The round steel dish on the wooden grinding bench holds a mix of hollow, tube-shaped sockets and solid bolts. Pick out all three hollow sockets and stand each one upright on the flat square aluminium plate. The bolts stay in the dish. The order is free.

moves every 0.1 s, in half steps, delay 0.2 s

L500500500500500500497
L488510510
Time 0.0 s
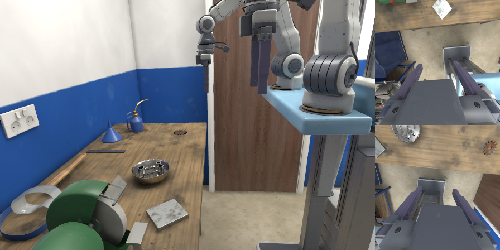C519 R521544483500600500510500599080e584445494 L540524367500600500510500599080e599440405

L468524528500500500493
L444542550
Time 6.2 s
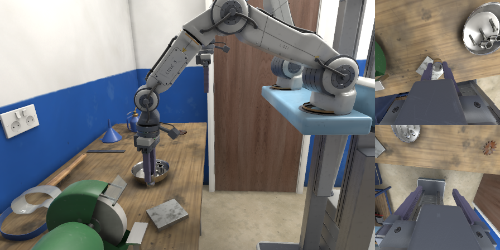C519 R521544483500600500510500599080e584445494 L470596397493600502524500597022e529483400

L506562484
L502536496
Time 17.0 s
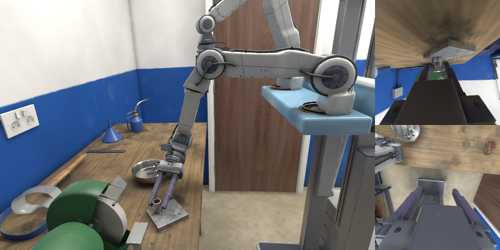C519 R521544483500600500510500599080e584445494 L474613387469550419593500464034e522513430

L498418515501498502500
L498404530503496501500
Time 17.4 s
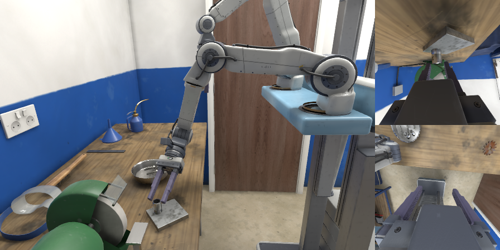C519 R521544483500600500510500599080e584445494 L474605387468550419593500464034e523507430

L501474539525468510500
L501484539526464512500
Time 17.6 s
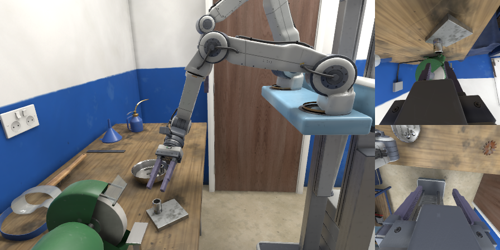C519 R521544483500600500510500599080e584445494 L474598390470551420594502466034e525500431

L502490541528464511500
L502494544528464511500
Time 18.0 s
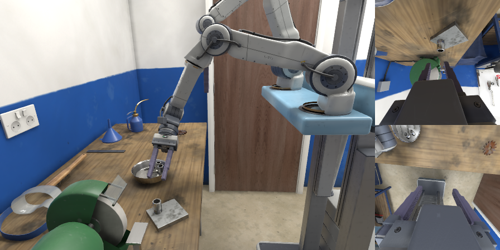C519 R521544483500600500510500599080e584445494 L474594397482561423598511486034e527496432

L500500545528464511500
L500502545528464511500
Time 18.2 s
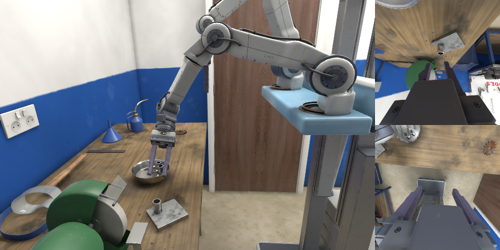C519 R521544483500600500510500599080e584445494 L474594401487567427599515497034e527495432

L501502547529462512500
L501502547531462511500
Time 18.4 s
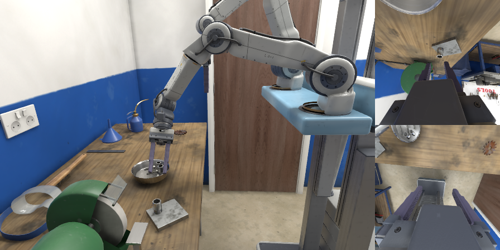C519 R521544483500600500510500599080e584445494 L474594404492572431598518509034e527495432

L499502548531464511500
L498504546528464511500
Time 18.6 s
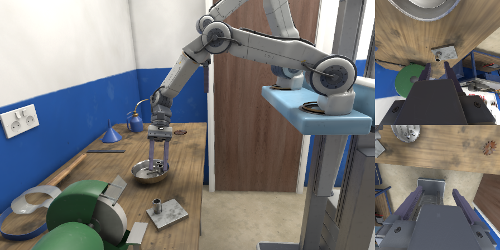C519 R521544483500600500510500599080e584445494 L474594408497577437596521520034e527495431

L499504548528464511500
L499504548528464511500
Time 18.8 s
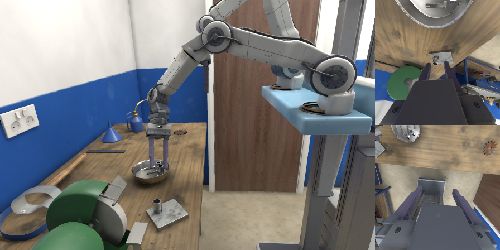C519 R521544483500600500510500599080e584445494 L474594412501583444592522533034e527494430

L498504549528464511500
L497504547529464512500
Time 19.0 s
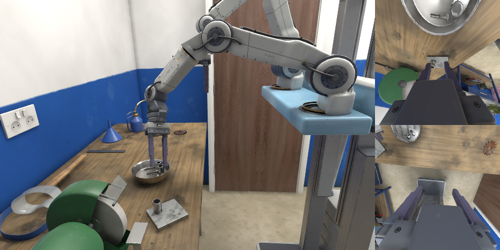C519 R521544483500600500510500599080e584445494 L474594416503587451587521544034e527494430

L497504547529464512500
L497504547531462511500
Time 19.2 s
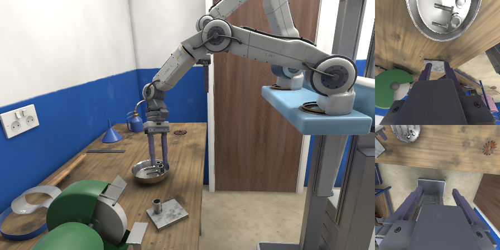C519 R521544483500600500510500599080e584445494 L474595420505591458582520554034e527493429

L498504549530462510500
L495506548528464511500
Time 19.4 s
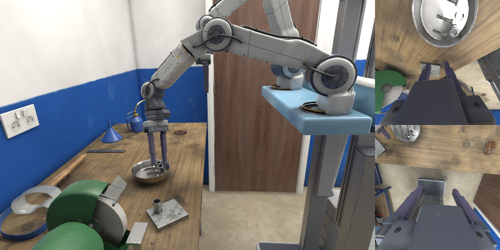C519 R521544483500600500510500599080e584445494 L474595424506594466575518564034e527492428

L495506548528464511500
L495508548528464511500
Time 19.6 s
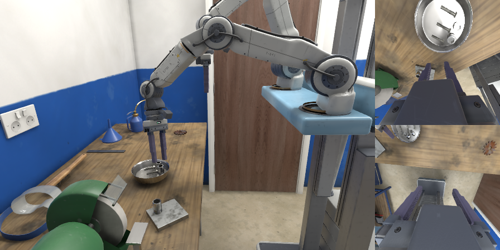C519 R521544483500600500510500599080e584445494 L473596428506597475566515573034e527491427

L495512548528466511500
L495516548525470510500
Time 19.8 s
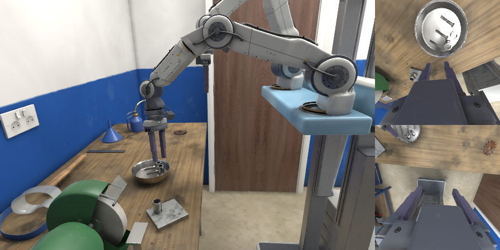C519 R521544483500600500510500599080e584445494 L473596432505599484558511581034e527491427

L495522541519478507500
L498528530
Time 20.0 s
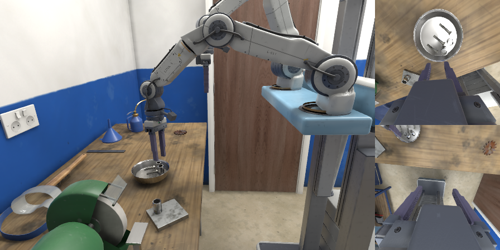C519 R521544483500600500510500599080e584445494 L472597436503600492549506587034e527490426

L499528517
L500520507
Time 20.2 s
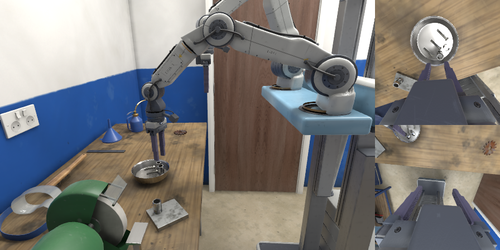C519 R521544483500600500510500599080e584445494 L472598440500600498542501591034e527490426

hold
hold
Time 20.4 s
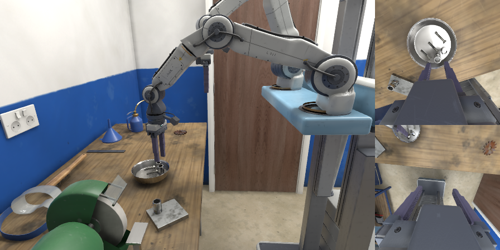C519 R521544483500600500510500599080e584445494 L472601442500600500540500591034e527492426

hold
L500524500
